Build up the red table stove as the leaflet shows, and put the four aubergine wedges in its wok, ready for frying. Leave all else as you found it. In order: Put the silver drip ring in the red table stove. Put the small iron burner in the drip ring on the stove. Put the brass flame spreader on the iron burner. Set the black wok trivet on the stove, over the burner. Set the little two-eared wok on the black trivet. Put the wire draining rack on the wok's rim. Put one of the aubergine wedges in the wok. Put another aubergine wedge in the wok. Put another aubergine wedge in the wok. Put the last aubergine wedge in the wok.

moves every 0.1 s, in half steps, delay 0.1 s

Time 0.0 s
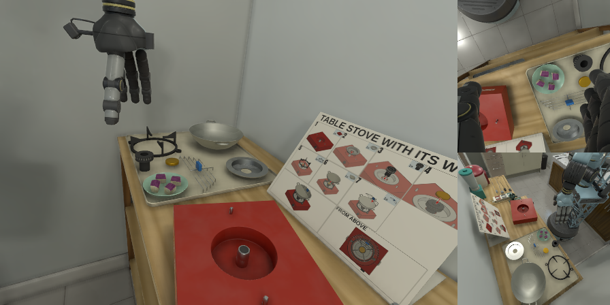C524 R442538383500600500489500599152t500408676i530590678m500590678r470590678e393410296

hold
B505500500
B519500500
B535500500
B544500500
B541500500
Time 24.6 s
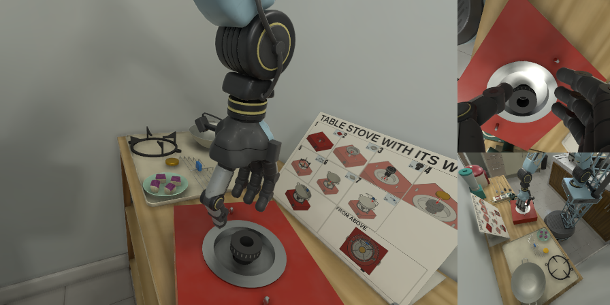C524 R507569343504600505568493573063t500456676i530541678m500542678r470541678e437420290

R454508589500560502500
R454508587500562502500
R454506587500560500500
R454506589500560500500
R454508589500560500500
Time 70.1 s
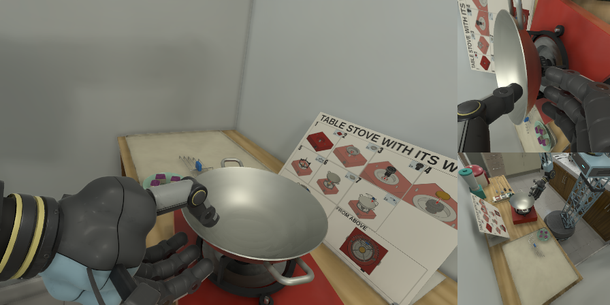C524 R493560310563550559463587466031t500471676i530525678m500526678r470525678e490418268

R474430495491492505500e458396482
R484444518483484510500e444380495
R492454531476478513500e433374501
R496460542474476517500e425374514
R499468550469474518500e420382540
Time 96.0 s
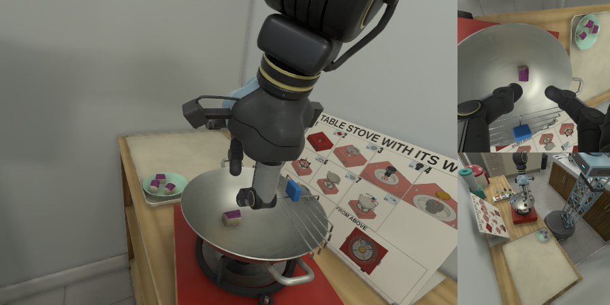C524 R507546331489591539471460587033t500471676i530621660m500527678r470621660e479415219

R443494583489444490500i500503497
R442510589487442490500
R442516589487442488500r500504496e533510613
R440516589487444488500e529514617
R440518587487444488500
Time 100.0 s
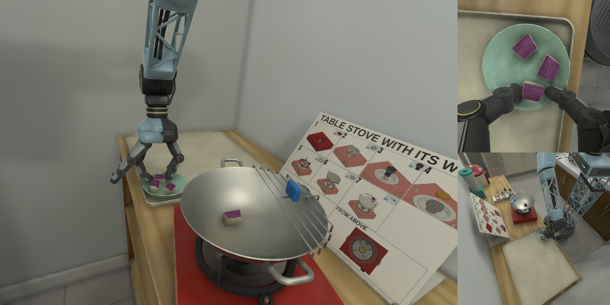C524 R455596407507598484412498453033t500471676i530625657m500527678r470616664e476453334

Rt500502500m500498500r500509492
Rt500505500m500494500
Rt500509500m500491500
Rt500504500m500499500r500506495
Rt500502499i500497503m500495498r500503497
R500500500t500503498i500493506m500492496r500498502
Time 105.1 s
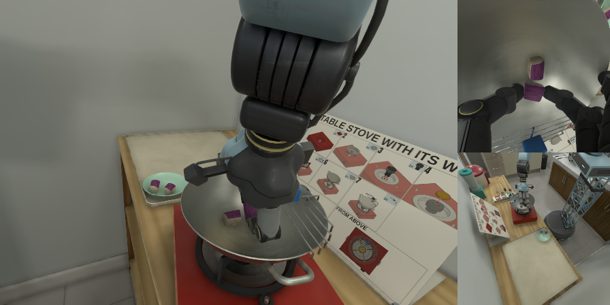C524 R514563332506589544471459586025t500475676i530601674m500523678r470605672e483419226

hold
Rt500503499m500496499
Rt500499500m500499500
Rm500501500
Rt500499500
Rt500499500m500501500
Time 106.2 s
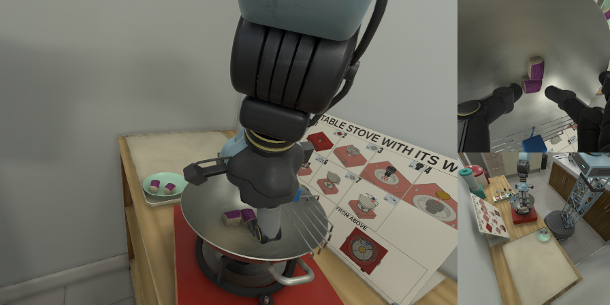C524 R514563332506589544471459586035t500470676i530604672m500528678r470607670e483418226

R500492498i500513490r500511491
R499478496i500509493r500507494
R499454490r500505496
R498430484i500502498
R494408483500494500500i500501499
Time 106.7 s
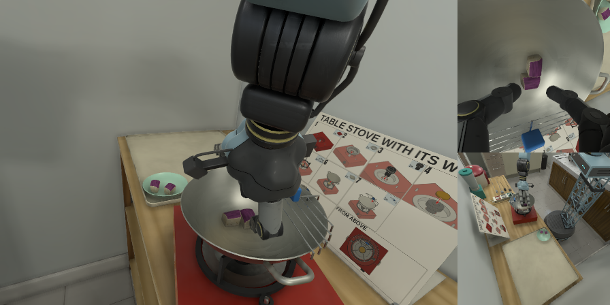C524 R514559331506589544471459587037t500469676i530624658m500530678r470623658e481416224

R485394488500486500500
R477404507498472498500i500503497
R466434530495456495500
R459472551493444493500e519534507
R457502563493440493500e535548529
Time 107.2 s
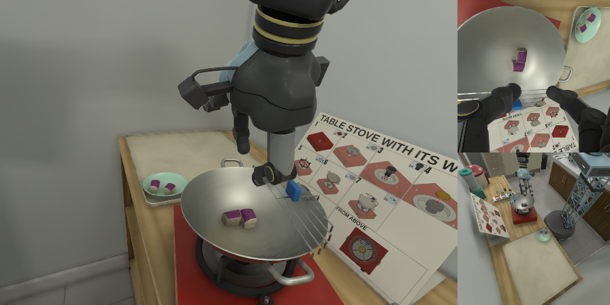C524 R510537331500590543455462581038t500469676i530622659m500530678r470625657e474408214

R457516565493442493500e542550550
R457520565491442493500i500504496e541544558
R457518565491442493500
R455520565493442493500
R455520563493442491500
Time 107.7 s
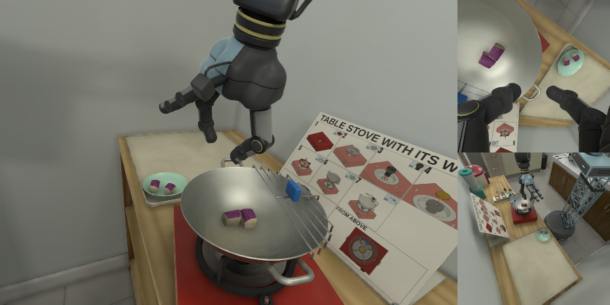C524 R499540346487593533418471550038t500469676i530622659m500530678r470625657e483419225

R455520563493442491500
R455520565495442491500e528530580
R457520565499442490500e524534576
R455520563501442490500e521534573
R455520563503444490500e515526569
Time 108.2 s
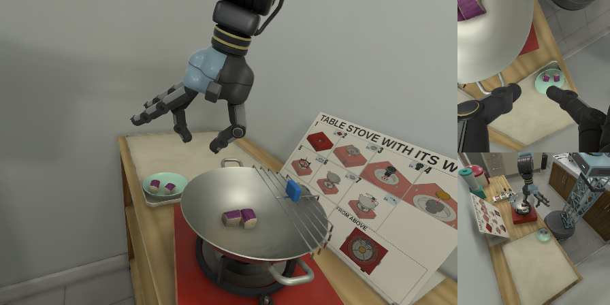C524 R488545362481596520402479504038t500469676i530622659m500530678r470625657e490427245

R455520563505444491500e513528570
R456520561506444489500e510530574
R454518560506442489500e508528574
R453520562504442488500e506528577
R457524563503442490500
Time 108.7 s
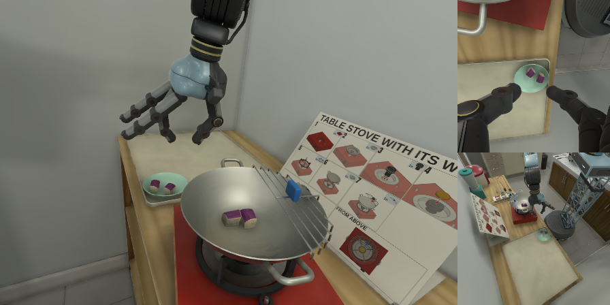C524 R477550378481597514411489455038t500469676i530622659m500530678r470625657e494434263

R455536563503444490500
R460558555503448490500
R466584546503458490500e499558570
R476600531503470494500
R488598517503484496500
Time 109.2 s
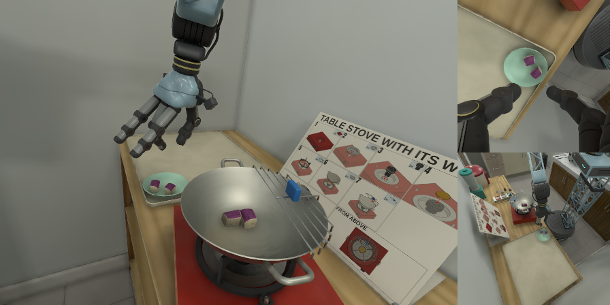C524 R467562392484598508441497420038t500469676i530622659m500530678r470625657e494444284

R496580503
R500556500e499534510
R500530498e502526502
R500514498e500512500
R500500500e502500500
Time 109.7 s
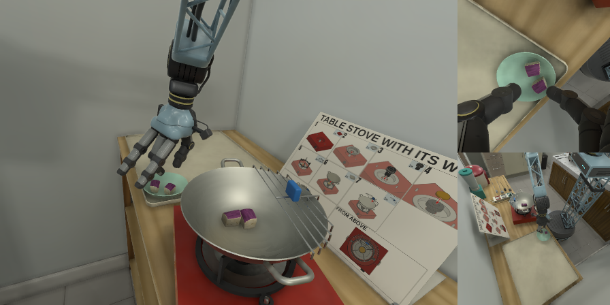C524 R465580394485599507446498416038t500469676i530622659m500530678r470625657e494456290

hold
hold
R502510500
R502522500500500502500
R502542500
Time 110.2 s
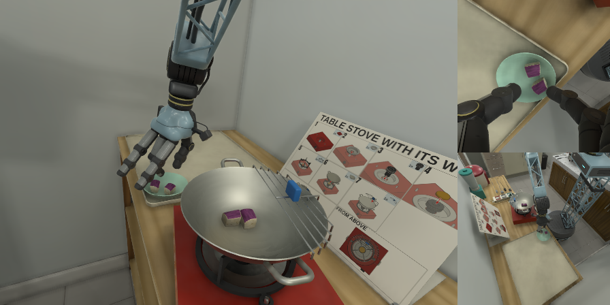C524 R466581394485599508446498416038t500469676i530622659m500530678r470625657e494456290

R502552500e497538508
R500552498e497538506
R498544498
R500534498
R500524500
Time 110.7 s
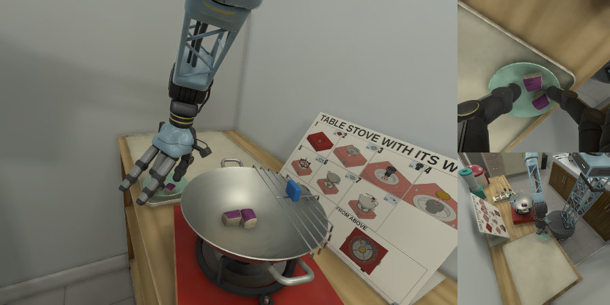C524 R466592394484598507446497416038t500469676i530622659m500530678r470625657e493464292

R500512500
hold
hold
Rt500502500i500503498m500498500
Rt500506500m500494500
Rt500509500m500491500
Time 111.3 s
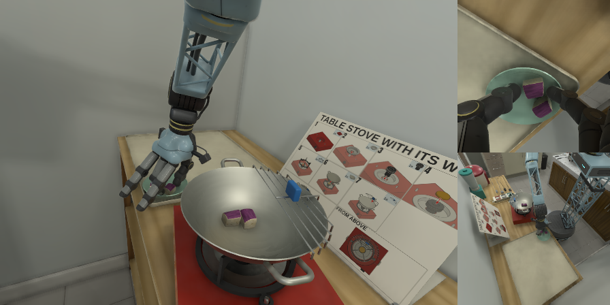C524 R466595394484598508446498416037t500469676i530623659m500529678r470625657e493466293

Rt500511500m500489500
Rt500502499m500497499
Rt500503498i500495504m500493497r500497502
R500498500t500503498i500493506m500492496r500493506
R500484500t500506498i500492506m500491497r500493506
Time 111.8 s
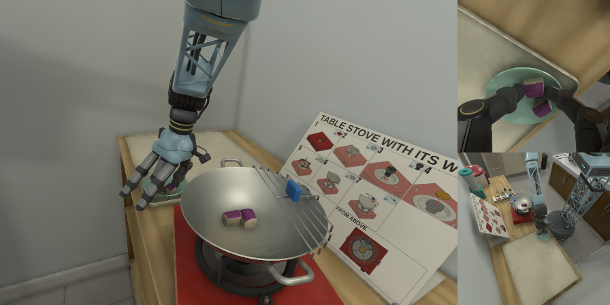C524 R466595394484598508446498416025t500475676i530624658m500523678r470624658e493466293

R500464500i500492506m500492498r500492506e503482492
R500438498500502500500i500492506r500492506e507460481
R505416495500504500500i500492505r500492506e505448474
R515400478497514504500i500492505r500492505
R527394461497528508500i500492505r500494504
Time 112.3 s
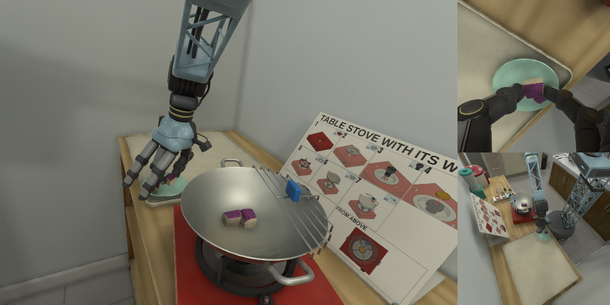C524 R466585394484598508445498416024t500475676i530611667m500522678r470612667e494459290

R538412438495542509500e509444416
R548422428492552511500i500494504r500496502
R551432418492558513500
R553434416492558515500
R553434416492558515500r500497501e491454398
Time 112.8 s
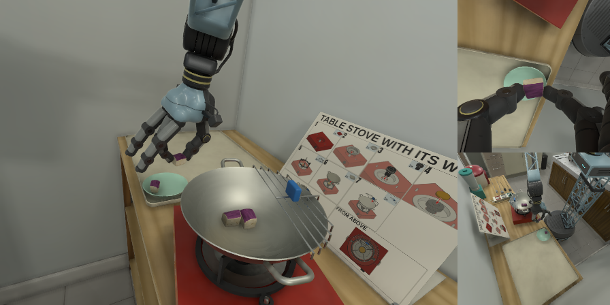C524 R475562379481598510419490442024t500475676i530602673m500522678r470604672e495443269

R553434416490558515500e487456401
R551436416490558513500e482456405
R553434418492558513500
R553436418492558513500
R553436418492558515500
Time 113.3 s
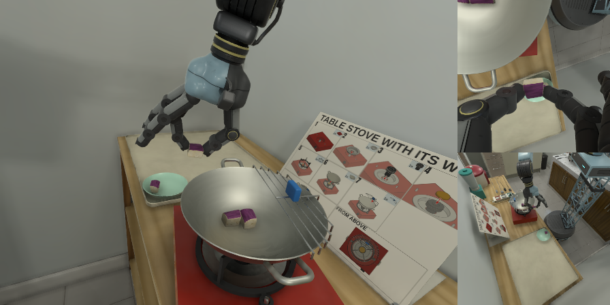C524 R488546359476596515403477489024t500475676i530601674m500522678r470601673e491431244

R551434418490558513500e466452421
R551434416490558513500e462452422
R551440416492558513500
R551450418492556513500
R549486422492554513500
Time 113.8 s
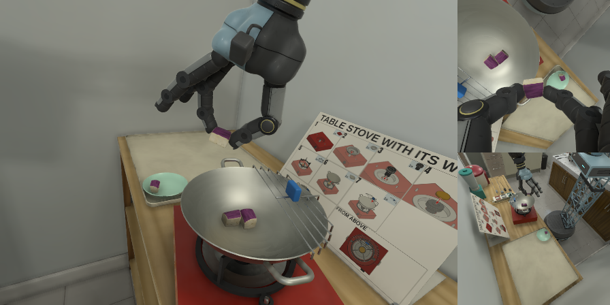C524 R501530338474594522414467539024t500475676i530601674m500522678r470601673e482417224

R543526431492548511500
R528566453495532507500e501530478
R513580478497516504500e513544494
R503570496e516538504
R500548500e513524510
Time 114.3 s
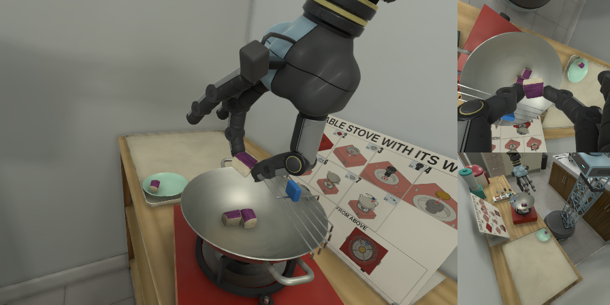C524 R509537324474593526436463567024t500475676i530601674m500522678r470601673e479419215

R498522500e507512507
R498508498e502506500
hold
hold
R497514506504500503500
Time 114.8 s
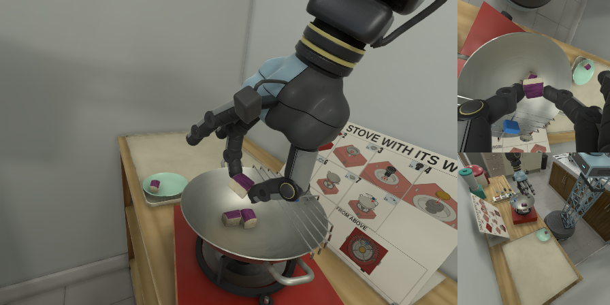C524 R510543323475593526436464567024t500475676i530601674m500522678r470601673e480423216

R495530509507500505500
R495556507507500507500
R496570503505498505500
R497574504
R498562502e511546506
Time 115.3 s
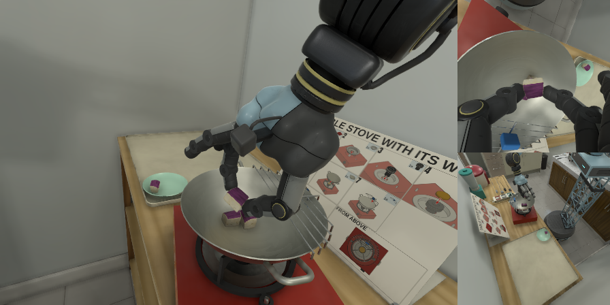C524 R509553325471591530437458565024t500475676i530601674m500522678r470601673e482432216

R500546500
R498532498
R500516498
hold
hold
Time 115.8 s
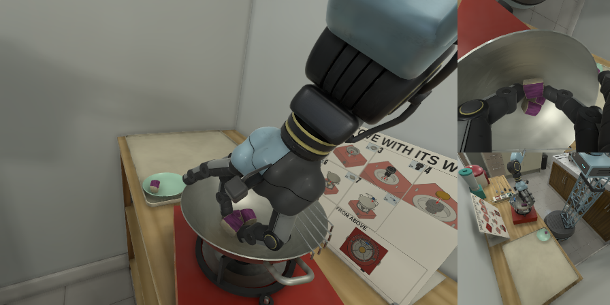C524 R509564325471591530437458565024t500475676i530601674m500522678r470601673e484440217

Rt500504499m500494498
Rt500501500m500498500
Rt500499500m500501500
hold
Rt500499500m500501500
Rt500499500
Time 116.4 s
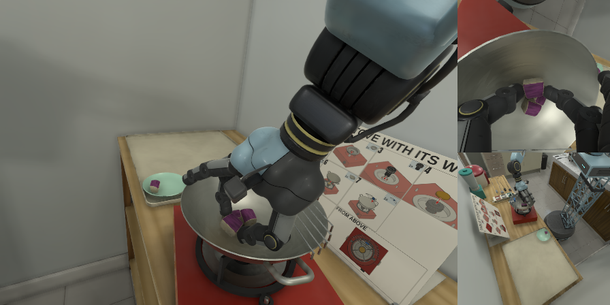C524 R509564325471591530437458565026t500474676i530601674m500524679r470601673e484439217

Rt500497500m500503500
Rt500495500m500504500
Rt500496500i500504498r500504498
Ri500514491r500513492
Ri500516490r500518489
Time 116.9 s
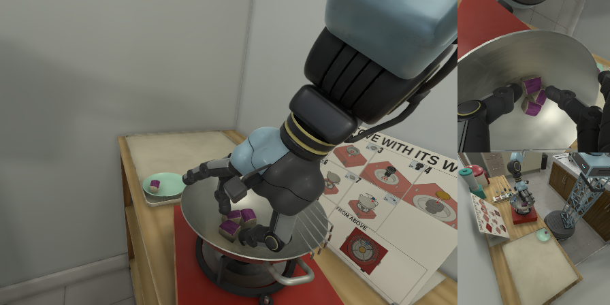C524 R509564325471591530437458565034t500470676i530601674m500528679r470601673e484439217

Ri500515489r500517488
R500498500i500511491r500511491
R502484498i500508493r500506495
R505466495r500504497
R509438491
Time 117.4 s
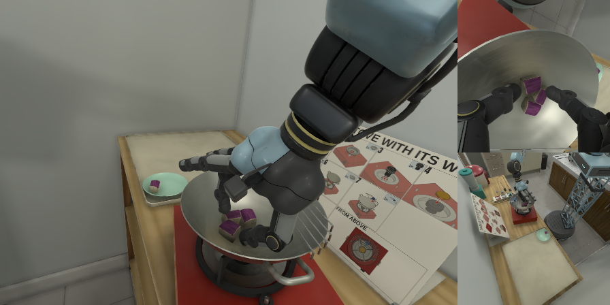C524 R509563325471591530437458565036t500469676i530621659m500528679r470622659e484439217

R511418489r500501499e482452482
R504398501500498498500e480440485
R490396517501494494500e480432495
R463424552500488488500r500502498e493434525
R439464579500484484500r500503497
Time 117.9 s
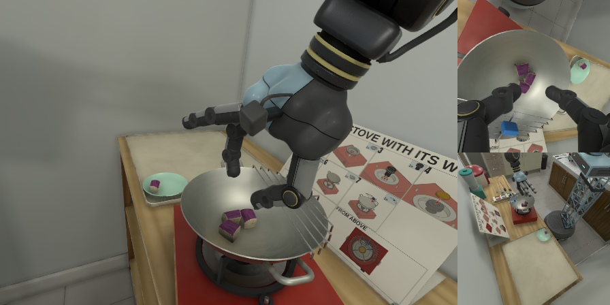C524 R510542325473591530435460564036t500469676i530624657m500528679r470622659e480425214

R427502595500480484500
R425518593500480484500
R425526591502482482500e522476594
R425526593502482482500r500504496e519474599
R425526593502482482500e516474611
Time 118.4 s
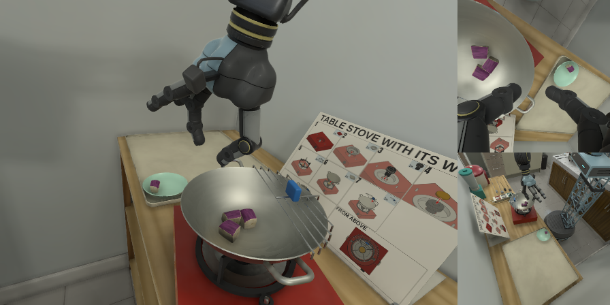C524 R493541346482595526420470553036t500469676i530624657m500528679r470622659e484415232

R425526593500482482500e510470622
R425526593500482482500e505472628
R425526593502482482500e501476633
R425526593502482482500e494482636
R425528591502482482500e488490638
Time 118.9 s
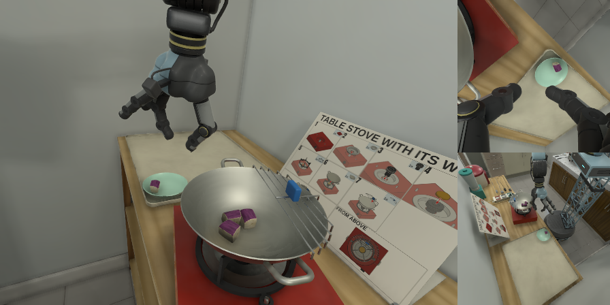C524 R475548370493597525410483539036t500469676i530624657m500528679r470622659e486408263

R428538587500484482500e488508634
R433552582500484484500
R444574569502486486500
R459592551501490490500e504578589
R474598529501494494500e512590560
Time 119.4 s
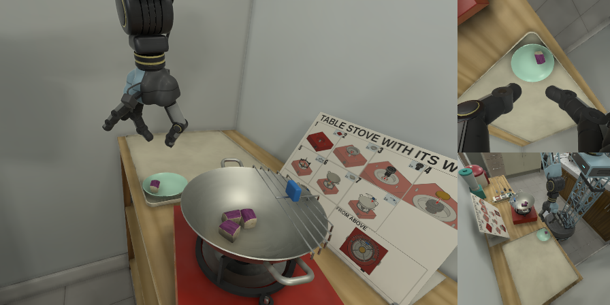C524 R458560391503597525403496526036t500469676i530624657m500528679r470622659e484412296

R488592513e516586534
R498570502e512566518
R500546498502500498500
R502522498
hold
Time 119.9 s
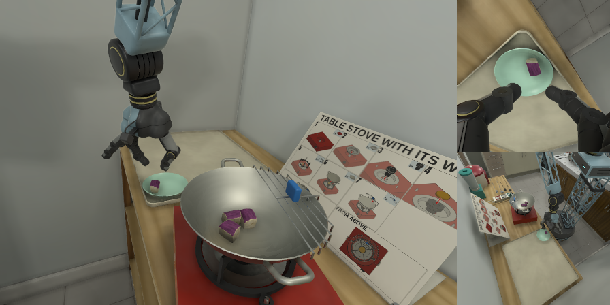C524 R455579395505597525403499523036t500469676i530624657m500528679r470622659e487430305

hold
hold
R500510500504496501500t500501500m500497499r500502498
R498524502506492499500t500504499i500497502m500493498r500501499
R498542502510488499500t500502500i500501499m500498500r500503497
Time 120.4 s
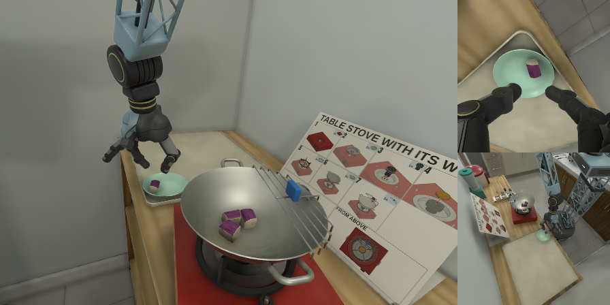C524 R455582395504596527402498522034t500470676i530624657m500527678r470622660e487432305

R496552503512486498500t500502499i500501500m500498499r500503497
R498552500510490499500t500501500i500502498m500502501r500505496
R498544500
R500532500
R498524500m500501500r500501499
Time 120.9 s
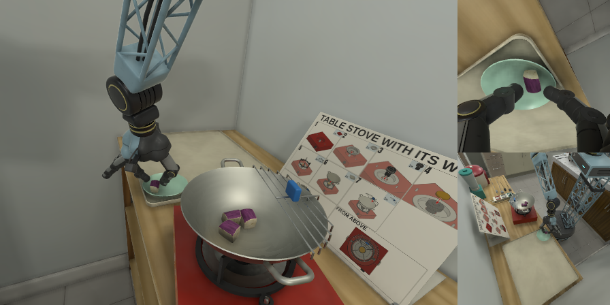C524 R454593396503594534401498514030t500472676i530624657m500525678r470624657e490444302

R500514498
hold
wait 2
Rt500503500m500497500
Rt500506500m500493500
Rt500509500m500490500
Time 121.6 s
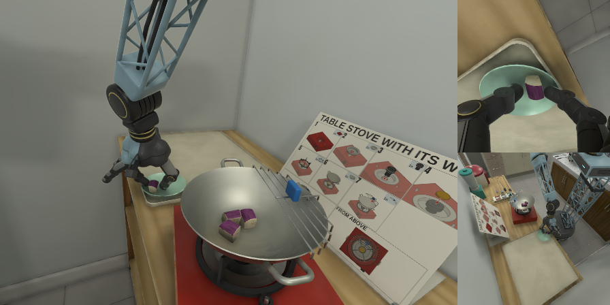C524 R454596396503594534401498514029t500473676i530624657m500525678r470625657e491448302

Rt500504500m500495500
Rt500501500i500500501m500497499r500499501
Rt500503498i500498503m500493496r500495504
R500492500i500493506r500493506
R500478500t500506498i500493506m500491497r500493506
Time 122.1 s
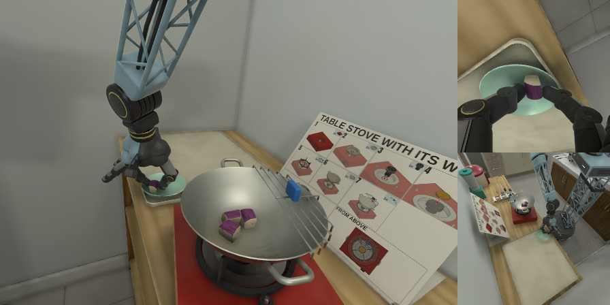C524 R454596396503594534401498514022t500476676i530625657m500521678r470624658e491448302

R500454500i500492506m500492498r500492506e499460492
R500430500i500492506r500492506e498440486
R507410493500504500500i500492506r500492506e492416483
R514396484500506502500i500492505r500492505e487394474
R528396469501510506500i500492505e488394452
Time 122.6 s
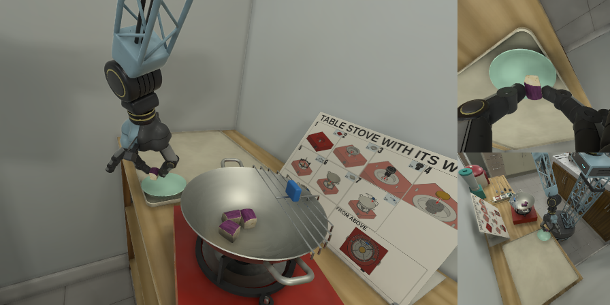C524 R454583395503594534401498515021t500477676i530613667m500520678r470612667e490436299

R542402455501516508500
R554420441501520510500i500493504r500495502
R564434430500524512500r500495503
R570446425502526514500
R573452419502528514500e484440409
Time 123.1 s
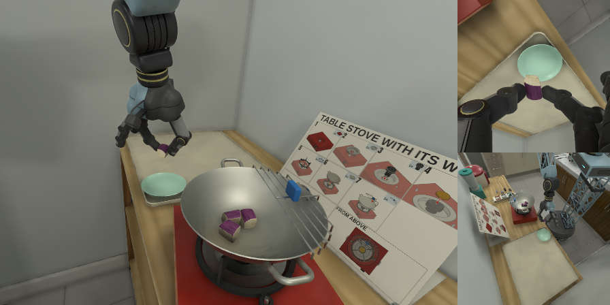C524 R465560384502594534405492529021t500477676i530602673m500520678r470603672e487412283

R573454419502528512500e484452407
R571454421500526512500e485462401
R571454421500526514500e486476393
R573456419500528514500e487492383
R573456419502528514500e486506375
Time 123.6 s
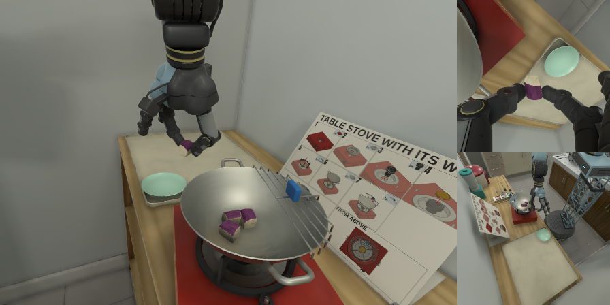C524 R483548364500593535416481550021t500477676i530601673m500520678r470601674e482400259

R571456421502528512500e484512377
R571454421502526512500e479514382
R571454421502526512500e474514390
R573460419502528514500e473518402
R573472419502530514500e475522412
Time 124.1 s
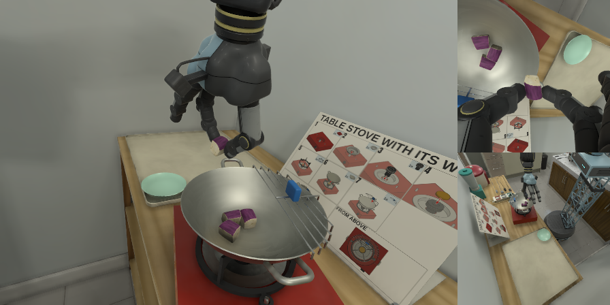C524 R501537343498593538432471568021t500477676i530601673m500520678r470601674e477402229

R564498428500524512500e486530436
R547534448501518508500e503538464
R526556471499510504500e513540490
R511552489
R502532498
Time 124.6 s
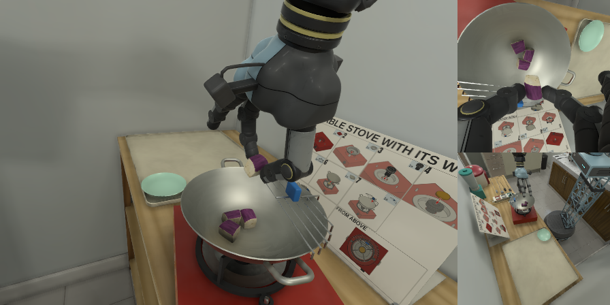C524 R514539328496592539449464578020t500477676i530601673m500520678r470601674e475410215

hold
R498502500500500500500
hold
R500500500
hold
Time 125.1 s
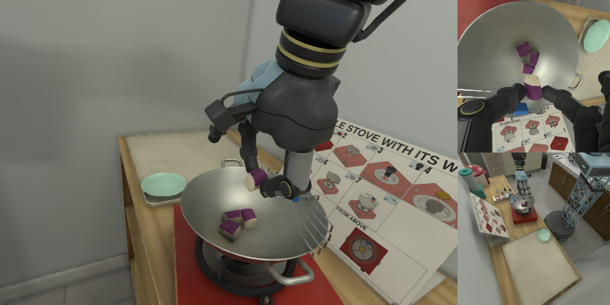C524 R515543328497592539449465579020t500477676i530601673m500520678r470601674e476413215

hold
hold
R500500502
hold
hold
hold
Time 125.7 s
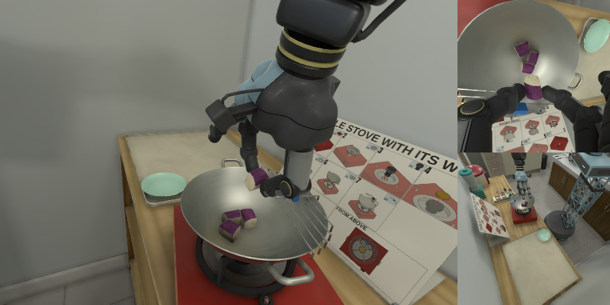C524 R515543328497592539449465579020t500477676i530601673m500520678r470601674e476413216

R500514500500510500500
R500530500500520500500
R498552502500532500500
R498564502498538498500
R498566502498530498500
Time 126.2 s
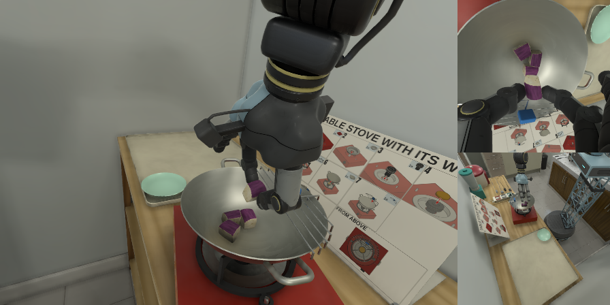C524 R515551328502592539463464586020t500477676i530601673m500520678r470601674e478410221

R498560502500516498500
R499550496
R501538494
R500520500
hold
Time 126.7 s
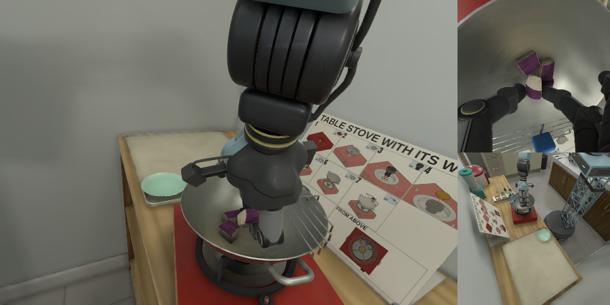C524 R515564328507592539472464589019t500477676i530601673m500520678r470601674e482408236

hold
R500500498
hold
Rt500504499m500496499r500499500
Rt500501500m500499500r500499500
Rt500499500m500501500r500501500
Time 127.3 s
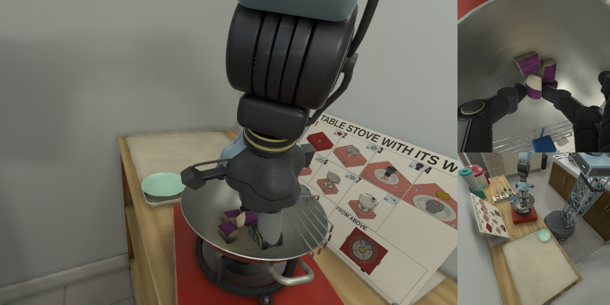C524 R515564328507592539472465589019t500477676i530601673m500520678r470601674e483408238

Rr500501500
Rt500499500m500501500
Rt500499500
Rt500495500i500510494m500505500r500509494
Ri500516490m500505500r500514491
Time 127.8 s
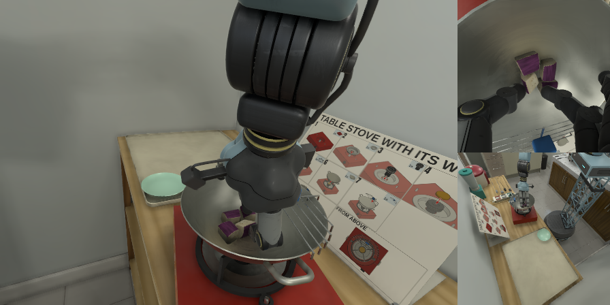C524 R515564328507592539472465589022t500476676i530601673m500521678r470601674e483408238

Ri500516489r500516490
Ri500513490m500502500r500514489
R500496500i500509493r500510492
R501484496i500506495m500501500e494498481
R499464492i500503497r500504497e486488468
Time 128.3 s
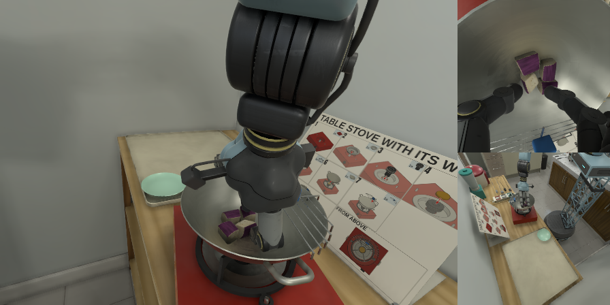C524 R515564328507592539472465589032t500471676i530621660m500526678r470621660e482408238

R496440487498500502500
R491420489496500501500
R487402492490500503500i500501499
R480394497481502504500
R471390508469502506500e456408545
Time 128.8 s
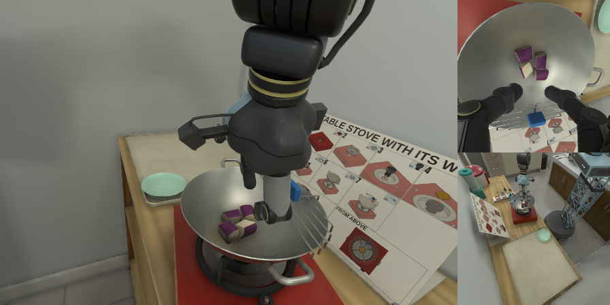C524 R513548326507593535472468590032t500471676i530624657m500527678r470625657e476398231

R463396517462502509500e461412569
R463408521460504509500e465426578
R470422516465504507500e472442573
R476444511473502507500e483464556
R485466508483502506500
